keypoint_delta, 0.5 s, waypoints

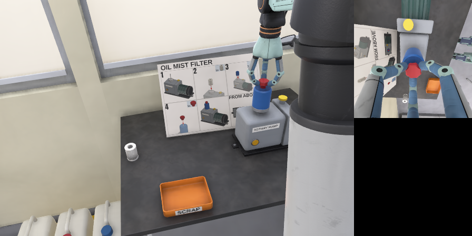R 256 400 756, 0 100 0, -28 0 -96, 29, tips 0 -22 145, 20 11 146, -19 11 146. Base. Camera 1408, -5 57 82, 100 8 0

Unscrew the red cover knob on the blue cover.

R499499500494500496505500504t500500500i500501500m500501500 B500500500
